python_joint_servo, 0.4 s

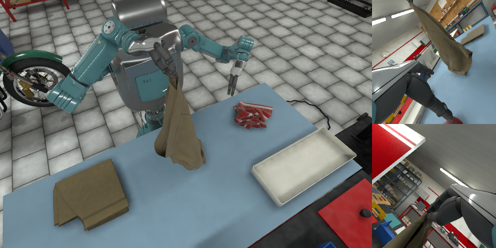R joints 115 30 -55 110 44 -79 55, 539 -57 581, 72 26 -64, 60 22 77, 0, tips 13 36 124, 22 47 125, 7 49 126. L joints 8 50 33 130 92 -83 -18, 401 315 233, 24 -24 -94, -66 67 -34, 96, tips 15 12 123, 21 -106 124, 4 -106 125. Torso joints 271. Base. Camera 964 -230 956, -53 26 -81, 47 88 -2
right.servo_j([2.013, 0.520, -0.956, 1.913, 0.764, -1.379, 0.963])
right.gripper.move(0.000)
right.move_thumb(0.013, 0.036, 0.124)
right.move_index(0.022, 0.047, 0.125)
right.move_middle(0.007, 0.049, 0.126)
left.servo_j([0.141, 0.876, 0.571, 2.269, 1.609, -1.441, -0.309])
left.gripper.move(0.096)
left.move_thumb(0.015, 0.012, 0.123)
left.move_index(0.021, -0.106, 0.124)
left.move_middle(0.004, -0.106, 0.125)
torso.move(0.271)
base.move(0.000, 0.000, 0.000)

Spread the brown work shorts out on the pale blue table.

right.servo_j([2.014, 0.520, -0.955, 1.913, 0.764, -1.379, 0.963])
right.move_thumb(0.019, 0.066, 0.111)
right.move_index(0.019, 0.030, 0.115)
right.move_middle(0.005, 0.038, 0.119)
